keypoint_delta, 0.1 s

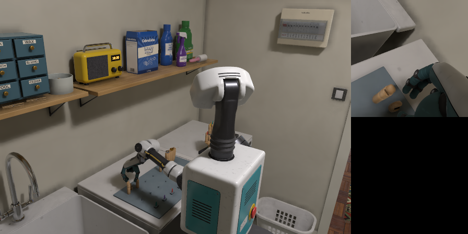R -209 841 1287, 0 100 0, -99 0 17, 29, tips 15 25 124, 24 69 125, 6 69 125, -10 40 66, -22 40 59. Base. Camera 1761, 1 35 94, 100 -3 0

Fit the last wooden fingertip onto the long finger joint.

R501516500504501499495501499t500500500i499500500m500500500r500500500l500500500 B500500500
